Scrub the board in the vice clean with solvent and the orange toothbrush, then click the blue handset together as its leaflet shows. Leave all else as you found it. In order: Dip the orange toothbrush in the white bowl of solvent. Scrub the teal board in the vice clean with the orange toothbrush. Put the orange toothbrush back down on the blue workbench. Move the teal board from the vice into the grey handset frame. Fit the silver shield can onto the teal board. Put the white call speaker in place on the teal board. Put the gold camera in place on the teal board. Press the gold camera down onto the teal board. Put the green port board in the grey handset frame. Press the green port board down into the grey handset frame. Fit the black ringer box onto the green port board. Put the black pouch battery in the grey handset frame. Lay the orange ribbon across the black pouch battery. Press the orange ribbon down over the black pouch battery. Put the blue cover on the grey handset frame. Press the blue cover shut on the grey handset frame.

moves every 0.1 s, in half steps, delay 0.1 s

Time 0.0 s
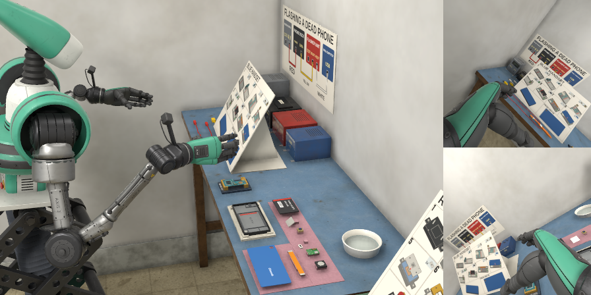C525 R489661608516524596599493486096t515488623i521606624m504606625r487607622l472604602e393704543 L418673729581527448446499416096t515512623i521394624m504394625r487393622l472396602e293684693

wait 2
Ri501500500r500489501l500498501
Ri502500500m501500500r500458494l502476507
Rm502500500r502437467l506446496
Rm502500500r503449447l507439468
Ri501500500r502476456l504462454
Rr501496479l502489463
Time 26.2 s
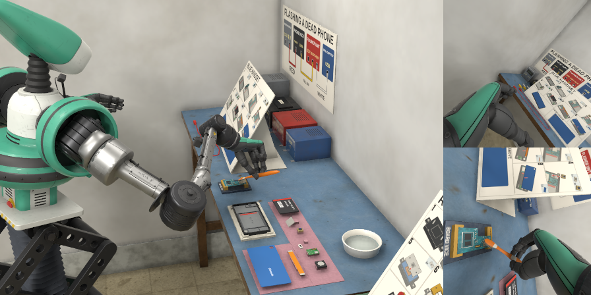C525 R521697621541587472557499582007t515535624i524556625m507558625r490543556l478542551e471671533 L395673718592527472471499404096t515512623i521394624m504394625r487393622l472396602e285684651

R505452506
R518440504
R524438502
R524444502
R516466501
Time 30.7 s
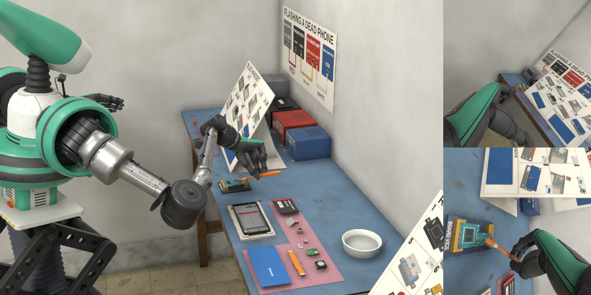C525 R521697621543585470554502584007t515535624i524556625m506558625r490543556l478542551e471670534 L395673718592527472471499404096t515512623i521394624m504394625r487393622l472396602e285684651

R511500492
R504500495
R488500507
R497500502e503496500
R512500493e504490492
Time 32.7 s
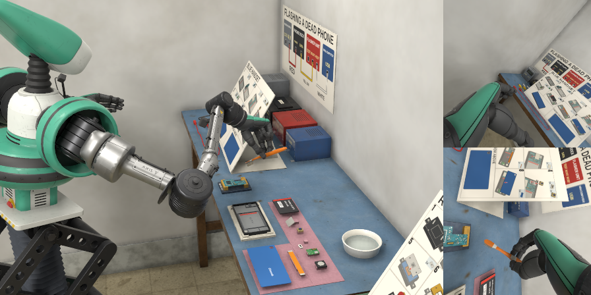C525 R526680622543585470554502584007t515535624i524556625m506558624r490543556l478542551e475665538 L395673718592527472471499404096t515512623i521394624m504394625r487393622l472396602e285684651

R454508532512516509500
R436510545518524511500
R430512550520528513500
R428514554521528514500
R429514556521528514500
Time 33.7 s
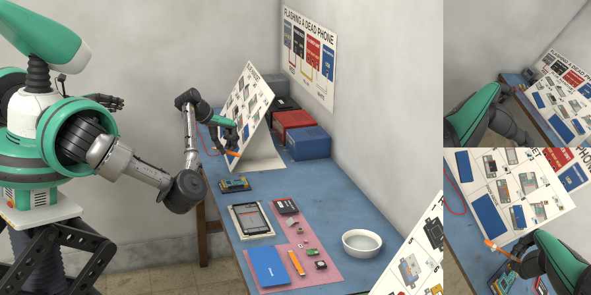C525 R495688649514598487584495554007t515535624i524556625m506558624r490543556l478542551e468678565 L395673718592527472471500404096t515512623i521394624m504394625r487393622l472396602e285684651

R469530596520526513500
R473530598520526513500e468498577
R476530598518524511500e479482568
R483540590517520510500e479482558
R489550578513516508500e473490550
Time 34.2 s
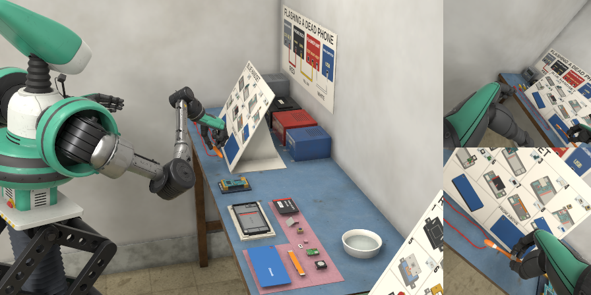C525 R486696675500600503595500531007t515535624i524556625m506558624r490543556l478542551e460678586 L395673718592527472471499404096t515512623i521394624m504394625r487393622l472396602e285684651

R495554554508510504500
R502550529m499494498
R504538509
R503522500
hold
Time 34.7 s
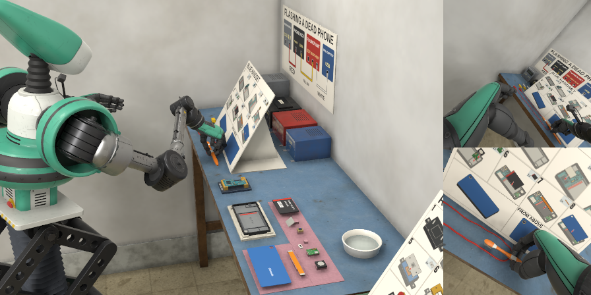C525 R484709688496600509597501523007t515535624i524556625m506558625r490543556l478542551e454678594 L395673718592527472471499404096t515512623i521394624m504394625r487393622l472396602e285684651

hold
R500502500
hold
Rt502512496i499493497m500496498
Rt501504499i500498499m500499499
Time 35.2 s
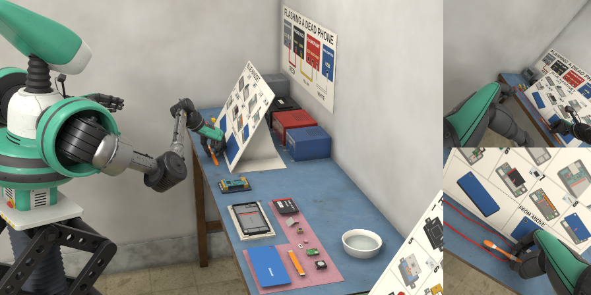C525 R484710688497600509597501523007t515535624i524556625m506558625r490543556l478542551e454678594 L395673718592527472471499404096t515512623i521394624m504394625r487393622l472396602e285684651

Rt500499500i500501500m500501500
Rt500499500m500501500
Rt500498500i499502500m500502500
Rt500498500i500502500m500502500
Rt500494500i500507500m500506500r500499501l500499501
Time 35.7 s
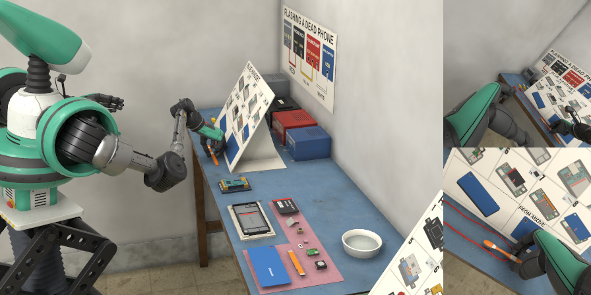C525 R484710688497600509597501523011t515533624i524558626m506560624r490543556l478542551e454678593 L395673718592527472471499404096t515512623i521394624m504394625r487393622l472396602e285684651

Rt500493500i500509500m500508501r500498504
Ri500508500r500499504l501498505
Rr500499507l500499504
Rl500499503
Rr500499505l501498503
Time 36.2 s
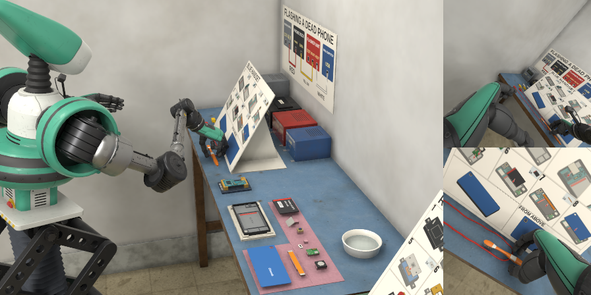C525 R484710688497600509597501523027t515526624i524568626m506568625r490541561l479540555e454678593 L395673718592527472471499404096t515512623i521394624m504394625r487393622l472396602e285684651

R499494498r500500502l501499503 L496500501498500501500
R499478498r500500502 L470504507493500508500
R497462500501498502500 L442508516485500516500
R485450496501490502500l500500501 L420512523480500523500
R473448490500482500500 L409514526478502527500
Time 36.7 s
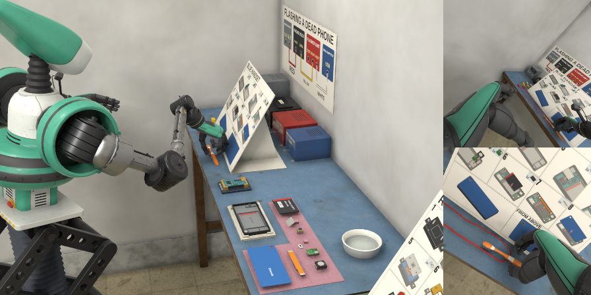C525 R484706688496599510597501524028t515525624i524568626m506568625r490540566l479539558e454677594 L389674720590531470471492405096t515512623i521394624m504394625r487393622l472396602e282682650

R460452487499474498500l500500501 L412512523478502527500
R450460487500466500500e522496473 L429510518481500522500
R446466485500464500500e532488469 L458506511490500513500
R447466482500464500500e536482471
R445466484498462501500e532482476
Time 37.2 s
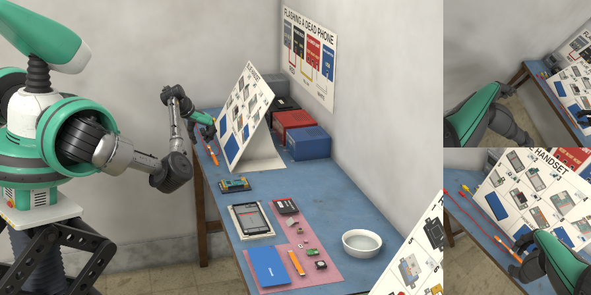C525 R474695685495599509590501544028t515525624i524568626m506568625r490540566l479539559e459676588 L370678725583542464475471408096t515512623i521394624m504394625r487393622l472396602e277675650

R446468485498462501500e521486482
R448468487501464502500e512492486
R453472488501470502500
R473482490498482501500
hold
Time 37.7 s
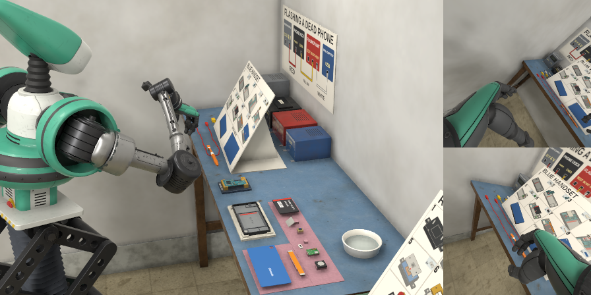C525 R459686680492599507568500573028t515525624i524568626m506568625r490540566l479539559e465674584 L369678725583543464475470408096t515512623i521394624m504394625r487393622l472396602e277674651

hold
R500500500
L500498500 B500500499
B502496493
R500500500 B505489480
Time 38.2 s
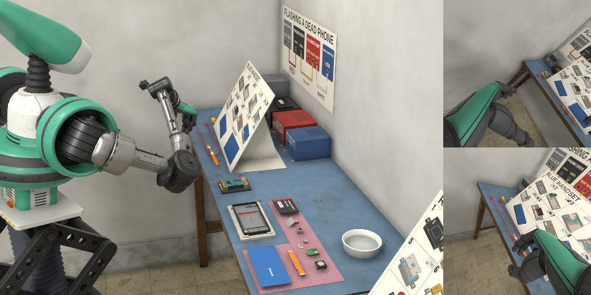C525 R458685680492599506566501575028t515525624i524568626m506568625r490540566l479539559e465673584 L369678725583543464475470408096t515512623i521394624m504394625r487393622l472396602e277674651

B508481466
R509502496501500502500 B510474453
B513468442
B514464434
B515461428
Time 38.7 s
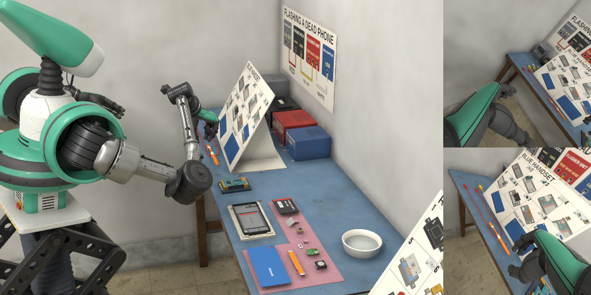C525 R481685660492599507576501565028t515525624i524568626m506568625r490540566l479539559e474673564 L399678717577543452462470412096t515512623i521394624m504394625r487393622l472396602e298674657

B515460426
B515460427
B514462431
B513466438
B512472447
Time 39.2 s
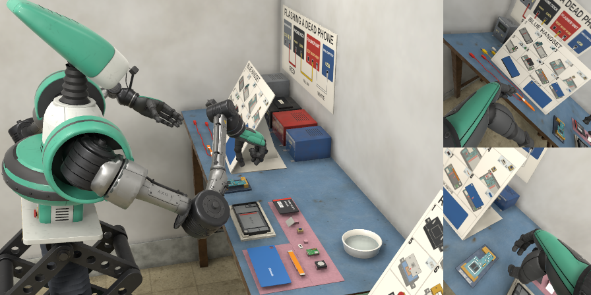C525 R516685614494599509591501542028t515525624i524568626m506568625r490540566l479539559e484673523 L453678691561543434440470426096t515512623i521394624m504394625r487393622l472396602e338674660

R495498504 B510479459
B506486474
B503493488
hold
hold
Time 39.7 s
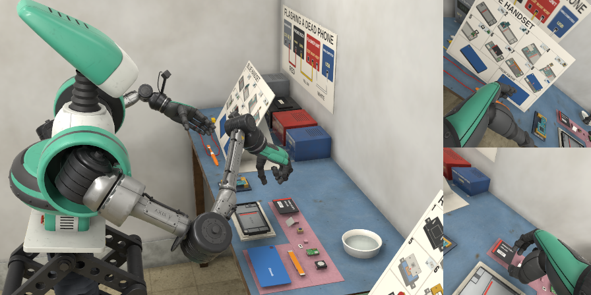C525 R528685589495599510595501530028t515525624i524568626m506568625r490540566l479539559e484673503 L475678673552543426431470434096t515512623i521394624m504394625r487393622l472396602e358674657

hold
hold
hold
hold
hold
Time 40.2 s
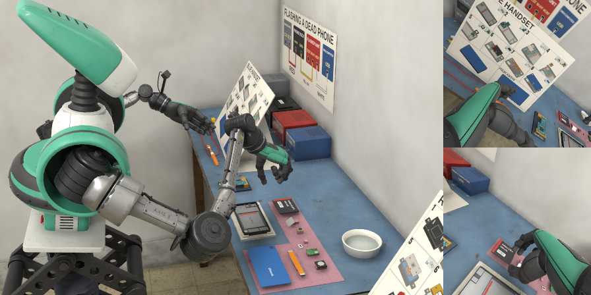C525 R528685589496599510595501530028t515525624i524568626m506568625r490540566l479539559e484673503 L475678673552543426431470434096t515512623i521394624m504394625r487393622l472396602e358674657

hold
Rt500497501i500505501m500497498
Rt499486502i497516502m499485488
Rt500473501i495528501m499477470
Rt500468498i495530498m500479460
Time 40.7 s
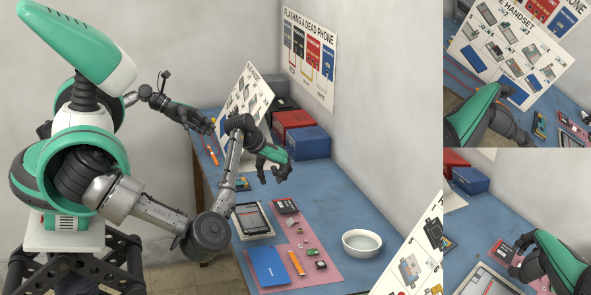C525 R528685589496599510595501530033t515521626i524575627m505563622r490540566l479539559e484673503 L475678674552543426431470434096t515512623i521394624m504394625r487393622l472396602e358674657

Rt501475497i494521496m501491467
Rt500487497m501498479
hold
Rm500500495
hold
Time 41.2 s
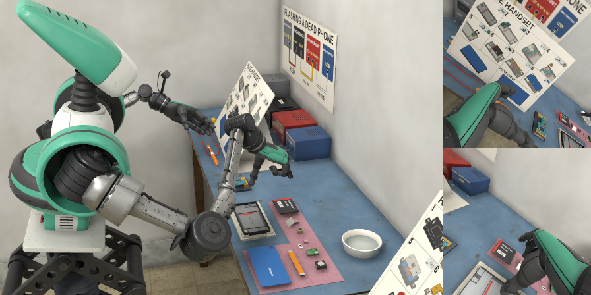C525 R528685589496599510595501530072t515488623i516605624m506543576r490540566l479539559e484673503 L475678674552543426431470434096t515512623i521394624m504394625r487393622l472396602e358674657

R498500501500498500500t500503501i499497501
R492506513499486498500
R484512529499474498500t500501500i500496501
R479516536500466497500t500501500i500499500
R478516537500464497500t500510502i500491502m500500499r500500499l500501499
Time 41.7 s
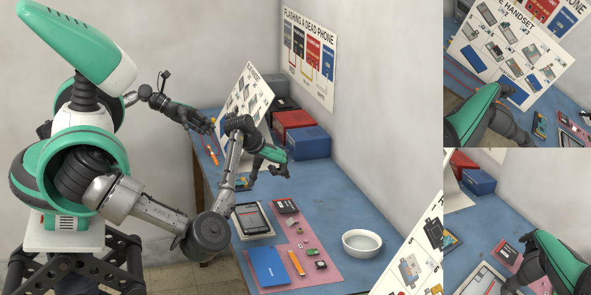C525 R526686592495600508592501539068t515490624i515602625m506543574r490540566l479539559e484674504 L475678674552543426431470434096t515512623i521394624m504394625r487393622l472396602e358674657

R479516536499464496500t500504501i500497501m501500500r499500500l500501500
R481516534499464496500t500506501i500493501
R481516534499466498500t500517502i500483502m500500498r500500498l500500499
R481516534499466498500t500502499i500499499m500500501r501500500l500500501
R482514533500464497500t500499499i500502499
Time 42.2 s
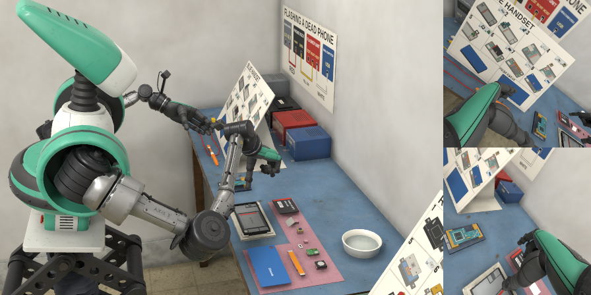C525 R521691602496600506574499567053t515500626i515591627m507543573r490540566l478539559e484674506 L475678674552543426431470434096t515512623i521394624m504394625r487393622l472396602e358674657

R481514534500464497500t500496498i500506498r500500501
R481514534500464497500t500501499i500499499
R482516533500466497500t500504499i500495496
R481514532500466497500t500505496
R480514533499464496500t500506493i500495493
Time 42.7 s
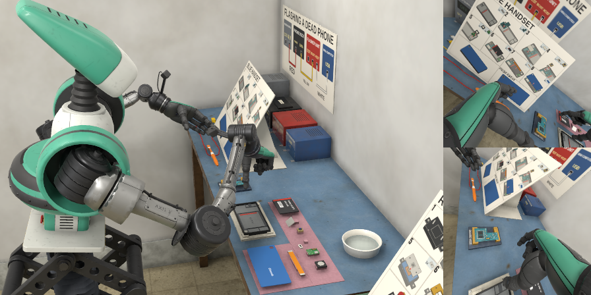C525 R516695611496600504548498588049t515503624i515590625m507543575r490540566l478539560e484674511 L475678674552543426431470434096t515512623i521394624m504394625r487393622l472396602e358674657

R481514534499464496500t500504493i500496492
R481516534499466498500t500504492i500496492
R481516534499466498500t500505491i500496492
R480516533500464497500t500505492i501495493
R481514534500464497500t501505494i501495495
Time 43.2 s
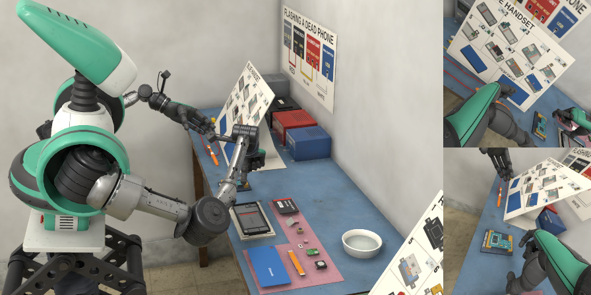C525 R511699619498600502520499598038t516510615i515583614m507543575r490540566l478539560e484672518 L475678674552543426431470434096t515512623i521394624m504394625r487393622l472396602e358674657

R479514536500466497500t501506496i501495497
R478516537499466496500i500496499e502478536
R479516536498466497500t500505499i500495500e505468536
R488510521499478498500t500504500i500495500e504478525
hold
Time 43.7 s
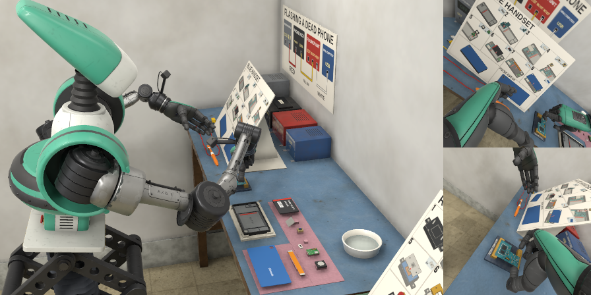C525 R506704629500600500487500599026t517519606i516575608m507543575r490540566l478539560e484667528 L475678674552543426431470434096t515512623i521394624m504394625r487393622l472396602e358674657

Rt500502500i500498500
Rt500500499i500497499m500500499l501500499
Rt500504499i501493498m500500497r500500498l501500498
Rt501501500i500501500m499500500r500499500l500499500
R500504500i500503501m500500501r500500501
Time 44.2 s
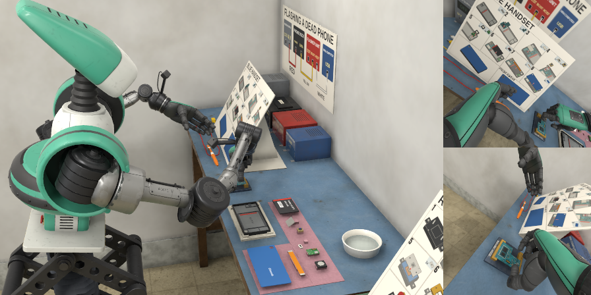C525 R505705630501600500480500598018t516523606i517568607m507543574r490540566l479539559e484667529 L475678674552543426431470434096t515512623i521394624m504394625r487393622l472396602e358674657

R502512499r500500501l500500501e502498499
R503522498500500503500t500499500e503496498
R503526498e503496498
R500524497e502498496
R502516499e503496498
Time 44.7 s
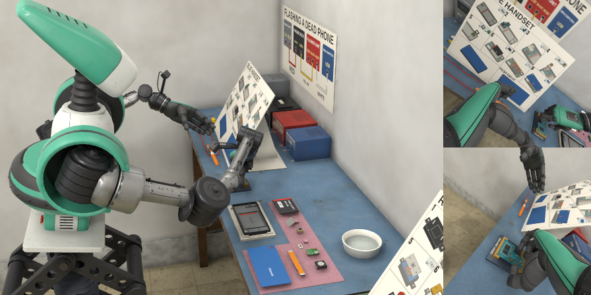C525 R505709630499600500480500598019t517523606i517571608m507543574r490540566l479539560e484666529 L475678674552543426431470434096t515512623i521394624m504394625r487393622l472396602e358674657

R502510499e503496498
hold
hold
Rt500502500i500498500
Rt500505500i500495500
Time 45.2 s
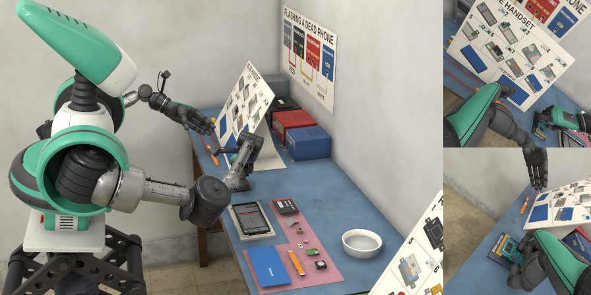C525 R505711630499600500480500598019t517523606i517571608m507543574r490540566l479539560e485665528 L475678674552543426431470434096t515512623i521394624m504394625r487393622l472396602e358674657

Ri500495500
Ri500495500
Ri500495500
Rt500501500i500495500
Rt500502500i500500499
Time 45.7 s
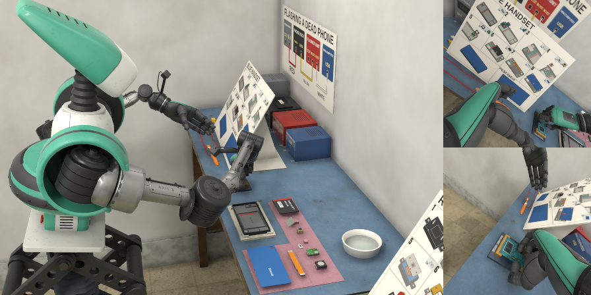C525 R505711630499600500480500598012t517528606i517565608m507543574r490540566l479539560e485665528 L475678674552543426431470434096t515512623i521394624m504394625r487393622l472396602e358674657

R499502498t500500499i500498499
Rt500502499i500497498m500500497r500500497l500500498
Rt500501499
Ri501496499m500500497r500500497l501500497
Rm500500497r500500497
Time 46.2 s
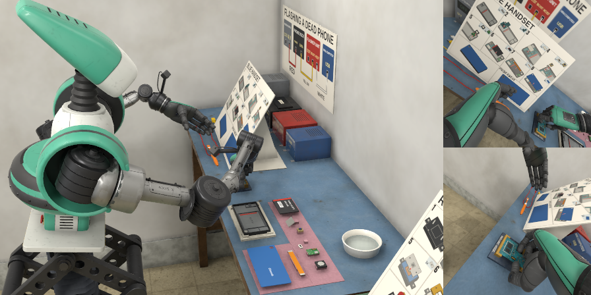C525 R505711630499600500480500598011t517528606i518564607m507544572r490540564l479539558e485665528 L475678674552543426431470434096t515512623i521394624m504394625r487393622l472396602e358674657

Rm500500497r500500497l501501498
Rt500502499m500500497l500500498
R499494498
R499488498m500501498r500501498l500501498e508486497
R500478497e514476495
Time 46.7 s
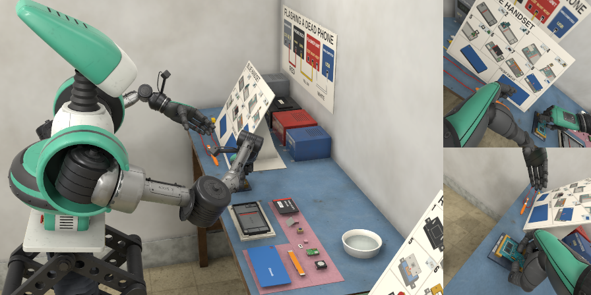C525 R505711630499600500480500598011t517529606i518564608m507544568r490540561l479539555e485665528 L475678674552543426431470434096t515512623i521394624m504394625r487393622l472396602e358674657

R501472494e513478490
R504478475500500497500
R508488451504500495500
R516494425504500492500
R519498408506500491500
